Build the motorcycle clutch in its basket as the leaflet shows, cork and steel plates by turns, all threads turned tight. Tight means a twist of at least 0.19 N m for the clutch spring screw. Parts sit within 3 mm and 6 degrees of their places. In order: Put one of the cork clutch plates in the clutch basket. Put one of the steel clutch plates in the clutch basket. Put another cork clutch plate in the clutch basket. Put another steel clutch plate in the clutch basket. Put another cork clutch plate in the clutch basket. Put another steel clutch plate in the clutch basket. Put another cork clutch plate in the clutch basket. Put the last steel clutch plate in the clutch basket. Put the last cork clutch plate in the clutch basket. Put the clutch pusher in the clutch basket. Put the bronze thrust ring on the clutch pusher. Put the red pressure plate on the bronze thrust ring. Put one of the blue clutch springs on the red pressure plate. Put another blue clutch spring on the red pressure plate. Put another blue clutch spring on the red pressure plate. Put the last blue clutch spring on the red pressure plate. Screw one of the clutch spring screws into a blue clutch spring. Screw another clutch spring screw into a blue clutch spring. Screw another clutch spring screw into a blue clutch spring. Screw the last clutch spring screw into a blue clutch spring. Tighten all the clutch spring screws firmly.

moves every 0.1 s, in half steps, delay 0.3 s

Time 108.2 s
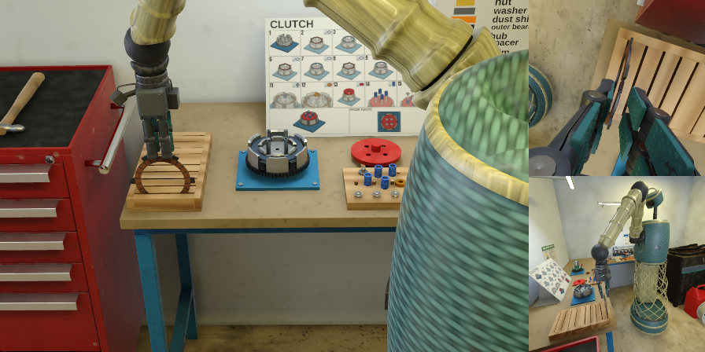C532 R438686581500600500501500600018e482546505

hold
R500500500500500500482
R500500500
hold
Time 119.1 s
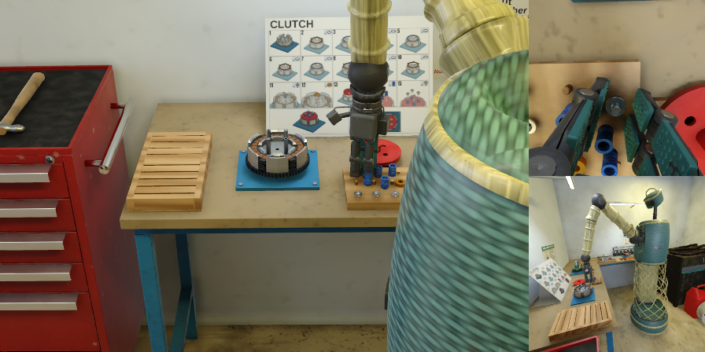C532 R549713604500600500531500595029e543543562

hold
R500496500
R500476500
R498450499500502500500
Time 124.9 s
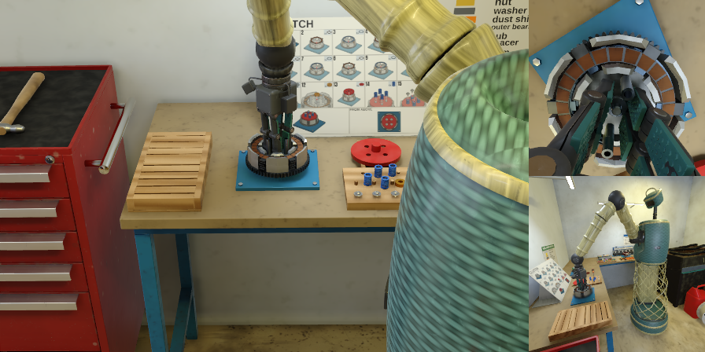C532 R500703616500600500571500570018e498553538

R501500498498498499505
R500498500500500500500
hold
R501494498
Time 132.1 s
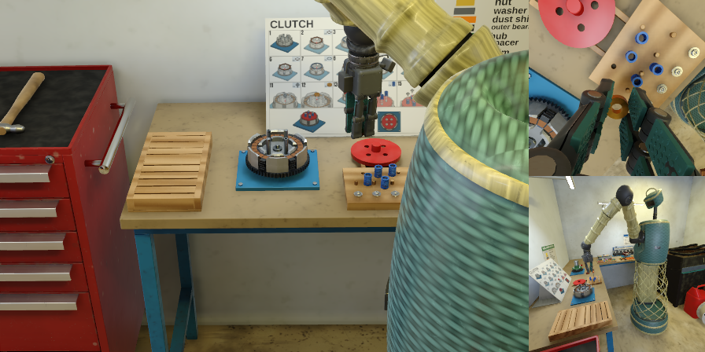C532 R542685600500600500536500407019e492548525

R402498535501472503500
R409500533500474500500
R418502532500476500500
R437512523501482503500e489522503
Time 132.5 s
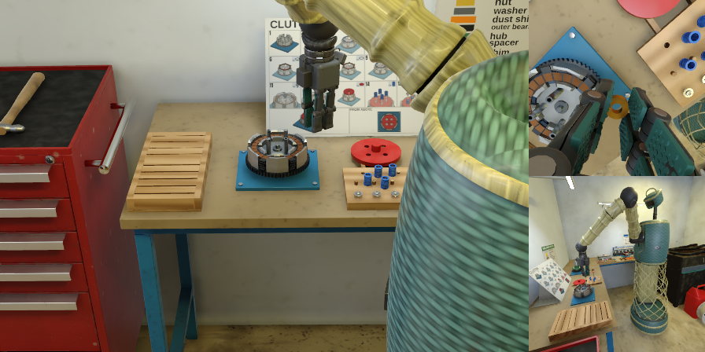C532 R520685608500600500555500416019e485553521

R461522515501490503500
R481530506502494501500
R496532501
R501520498
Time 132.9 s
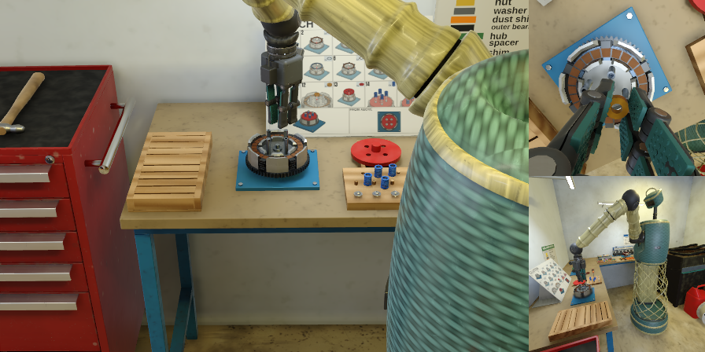C532 R503687615500600499569499427019e482558520

hold
hold
hold
hold
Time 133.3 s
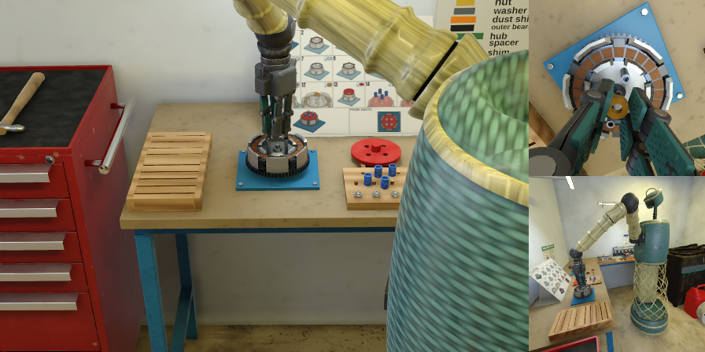C532 R500693616500600500571500429019e481562522

R503502499
R503504499499500502500
R501514498
R501524498
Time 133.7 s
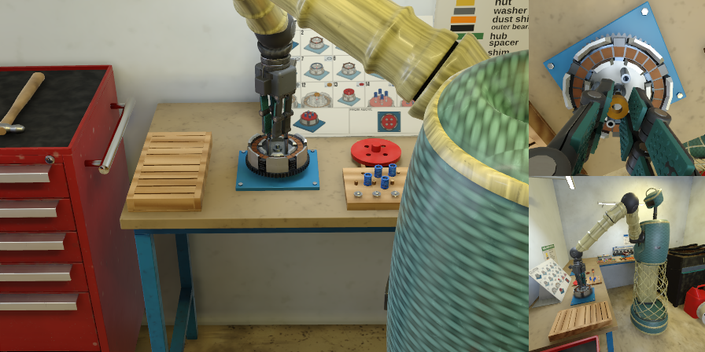C532 R500693616500600500571500429018e481561522

R498530499
R498526499
R501516498e493514502
R501506498e494508498
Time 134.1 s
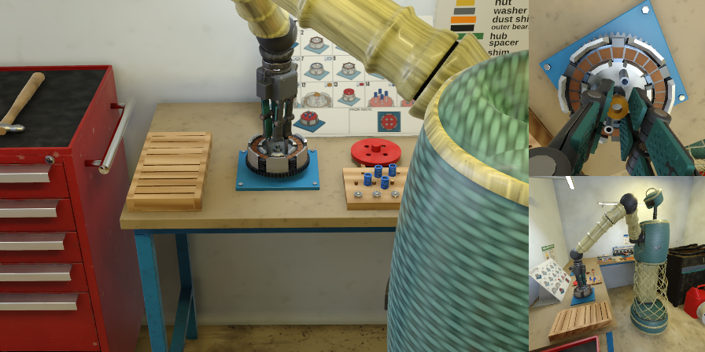C532 R500696616499600500571500429018e482563524

R501502498
R501502498
R500504500
R500504500
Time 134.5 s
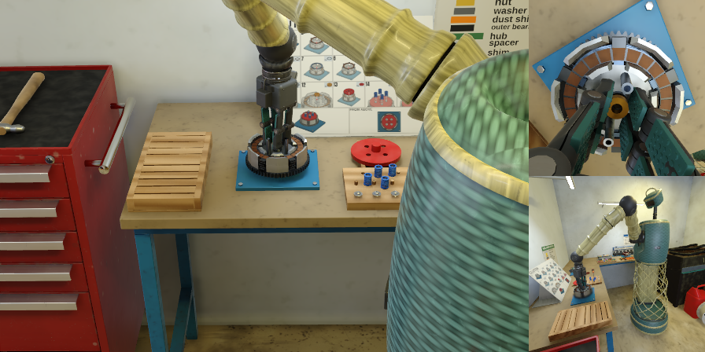C532 R500700616499600500571500429018e481565525

R501506498
R501506498
R501504498
hold
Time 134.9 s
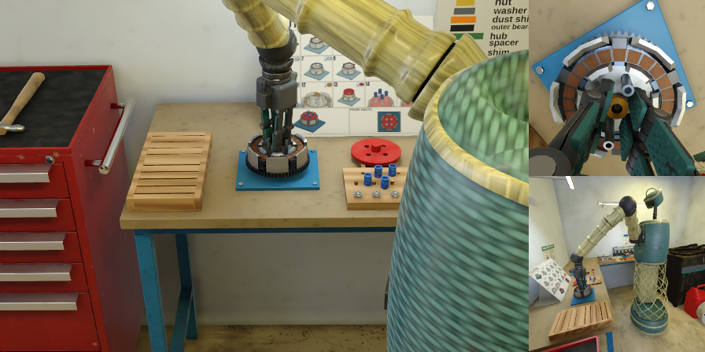C532 R500701616499600500571500429018e481566526

hold
hold
R500498500500500500510
R500498500500500500507
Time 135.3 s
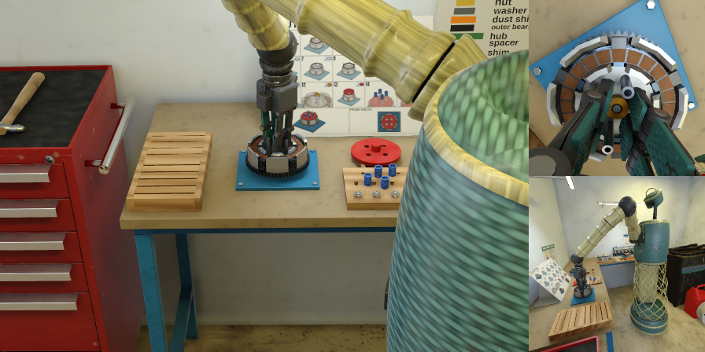C532 R500702616499600500571500429018e481566526

hold
hold
R499486497
R499462497
R503438499e502468475
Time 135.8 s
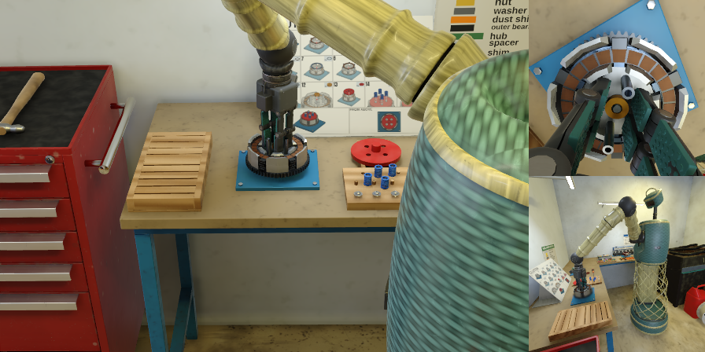C532 R500702616499600500571500429026e481566526

R504424499e503462472
R525436502
R561464512
R589492519500500500508
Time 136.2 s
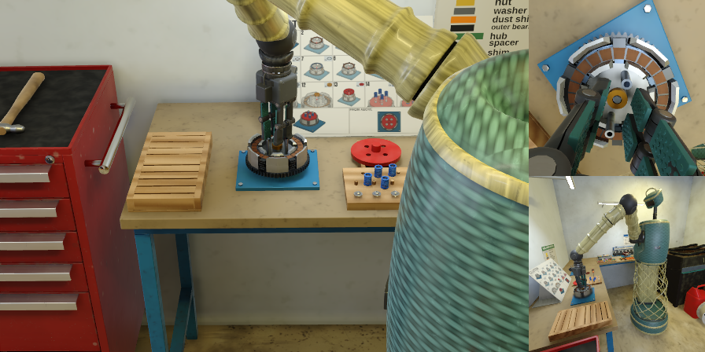C532 R500695616499600500571500429026e481562523

R598502522e539488547
R601506521e539494549
R597506518e544496552
R599508518e546496551
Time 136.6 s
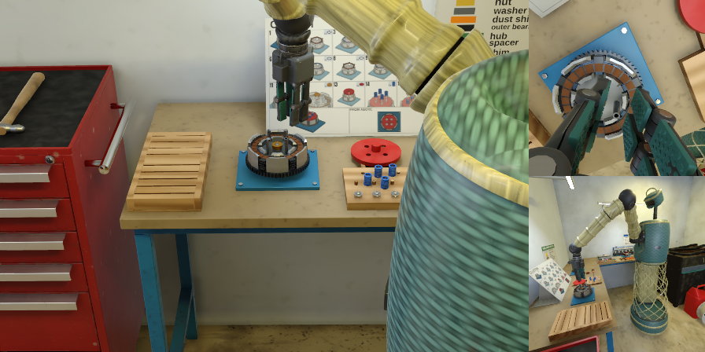C532 R512686618499600500571501429026e487555526

R599512518
R597518520
R595526519
R582540515501500498500e543520554
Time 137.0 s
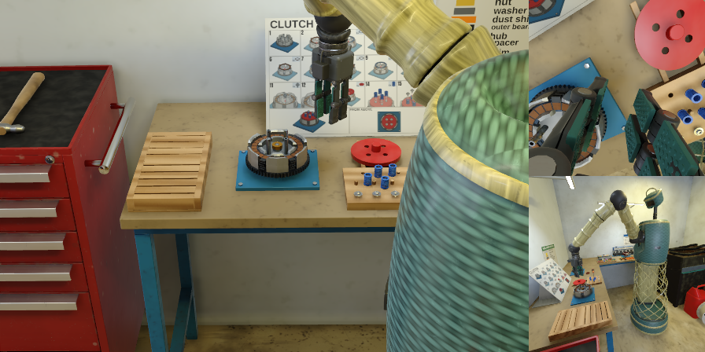C532 R534688623499600500571501429034e497554538

R558556511e530534550
R532560504e520534540
R512550502
R503530499
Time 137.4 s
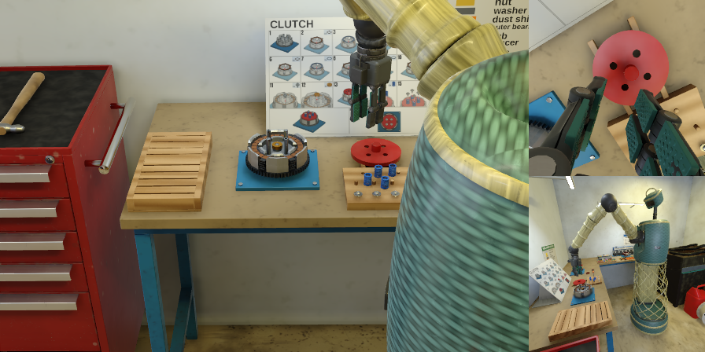C532 R555694627499600500571500429034e509555551

R501510498
hold
hold
hold
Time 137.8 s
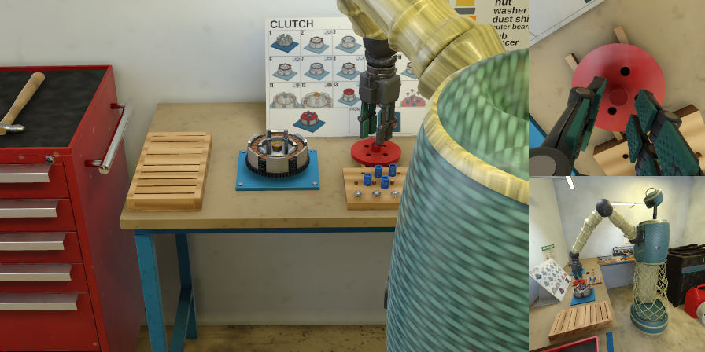C532 R559705628500600500571500429034e513561557

hold
R501514498
R501530498
R502534501
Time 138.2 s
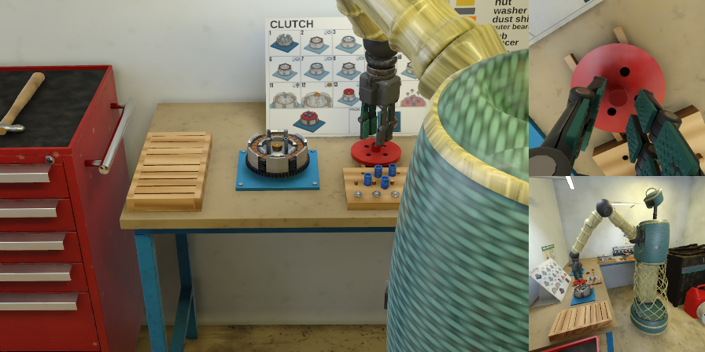C532 R559705628500600500571500429034e513561557

R504530501
R503516499
R501502498
hold
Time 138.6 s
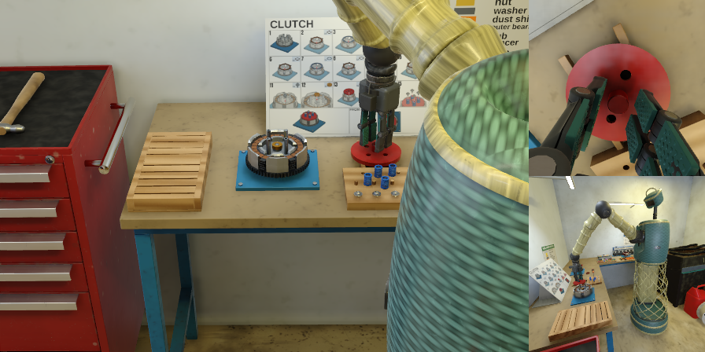C532 R559710628500600500571500429034e514564560

R501498498500500500466
hold
hold
hold
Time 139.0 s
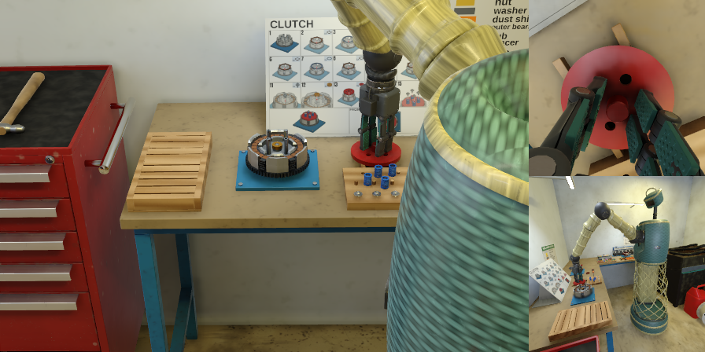C532 R559713628500600500571500429034e515566561

hold
hold
R499484497
R499458497e488480479
R491432497e478468465
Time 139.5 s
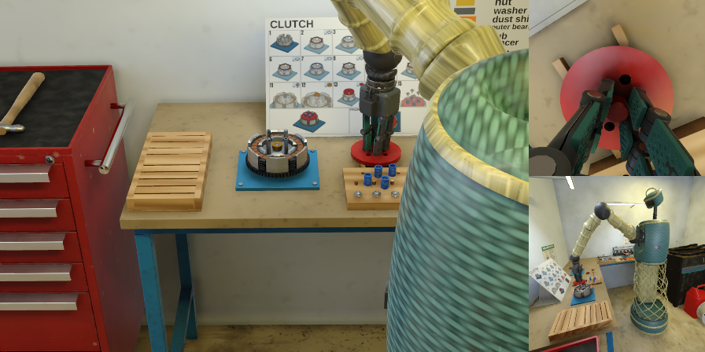C532 R559713629500600500571500429018e515566561

R477414492e472458453
R460408489
R446410484
R429422480
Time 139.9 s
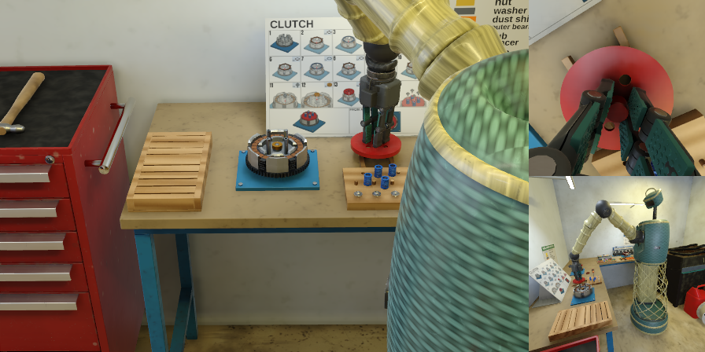C532 R559705629500600500571500429018e512561557

R414444480e447484436
R403468480e444500441
R398490483e447506444
R397498480e452510448
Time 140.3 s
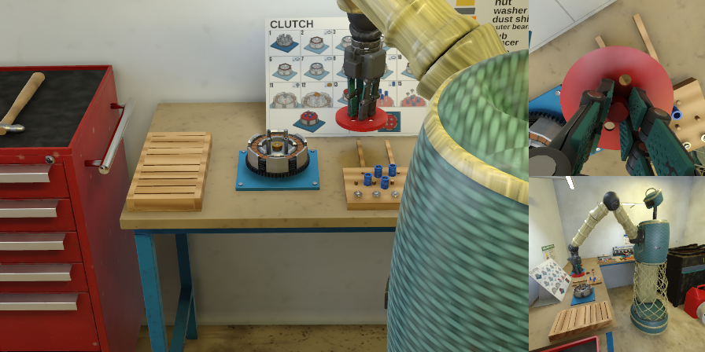C532 R547687626500600500571500429018e504551543

R396498476e454512449
R399496475e458512450
R404496477e461512453
R423504483e470514465
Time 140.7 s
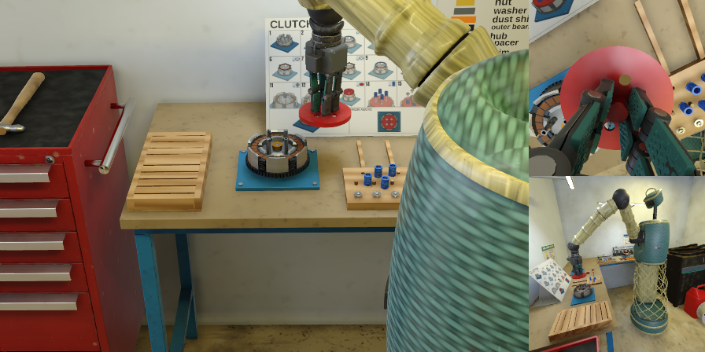C532 R525683622500600500571500429018e492553530

R445516488e478516482
R469528492e488518498
R489532496e495516509
R498526499e499514510
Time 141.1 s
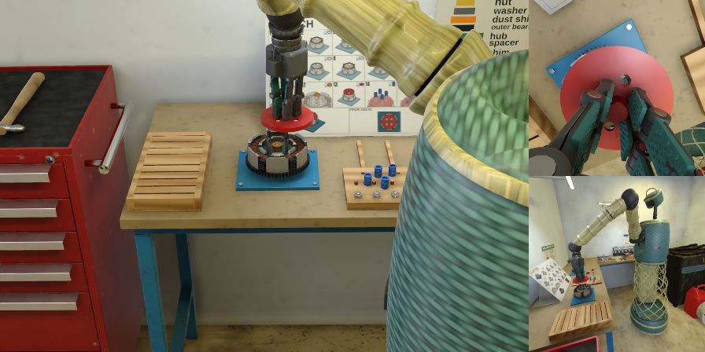C532 R504683617500600500571500429018e483556520

hold
hold
R501496496
hold
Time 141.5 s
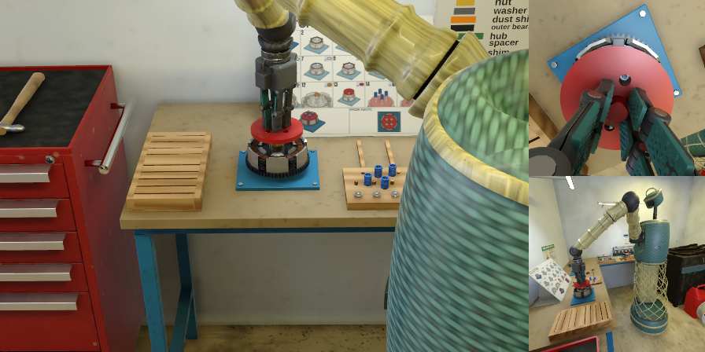C532 R500690616500600500571500429018e481560521

hold
R500500500
R500502500
R501502498
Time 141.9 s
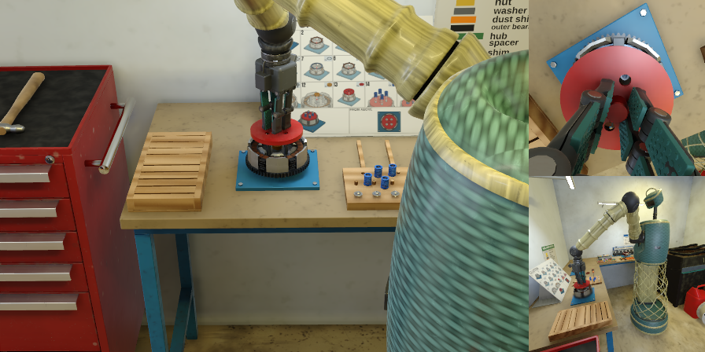C532 R500690616500600500571500429018e481560521

R501502498
R501502498
R501502498
R501502498
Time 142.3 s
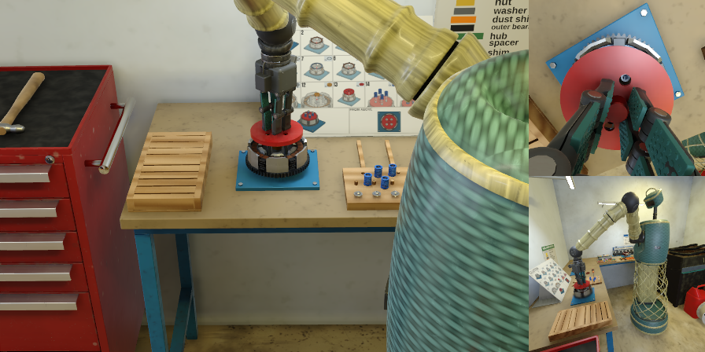C532 R500691616500600500571500429018e481560521

R501502498
R500500500
hold
hold
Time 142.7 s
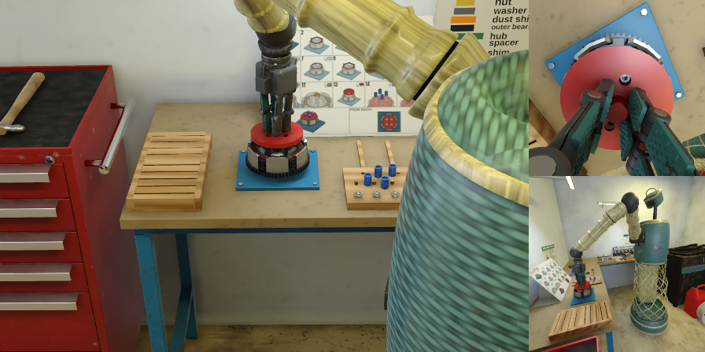C532 R500692616500600500571500429018e481561522

R501498498
R501500498
R501510498
R501522498
R500530500
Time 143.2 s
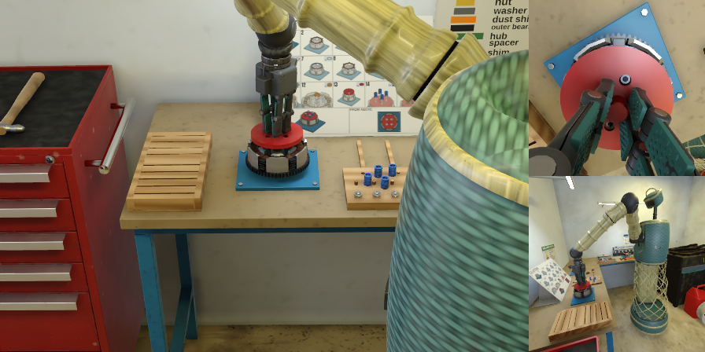C532 R500692616500600500571500429018e481561522

R498528499
R499514497e495514503
hold
hold
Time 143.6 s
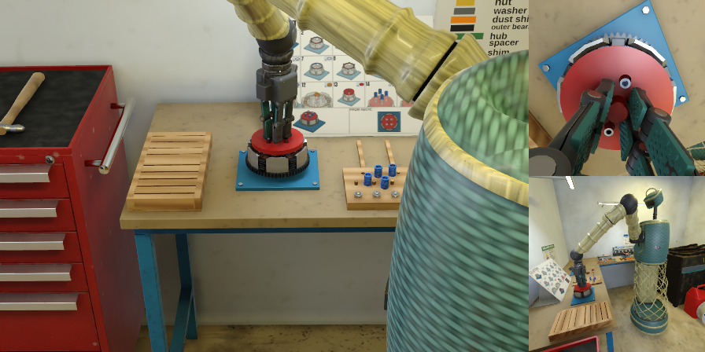C532 R500697616500600500571500429018e481563524

hold
R502500501500500500510
R500498500500500500505
hold
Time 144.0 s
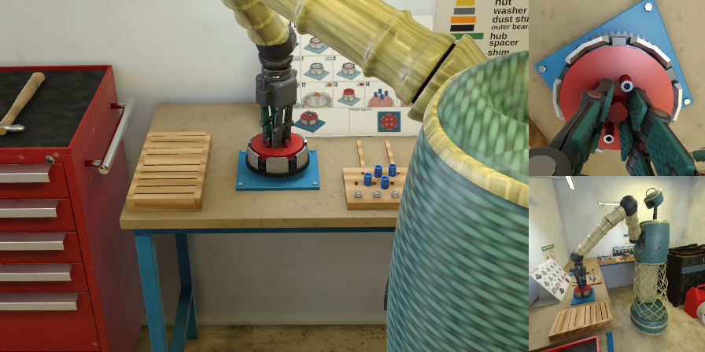C532 R500699616500600500571500429018e480565524

hold
R501496498
R501474498
R503448497
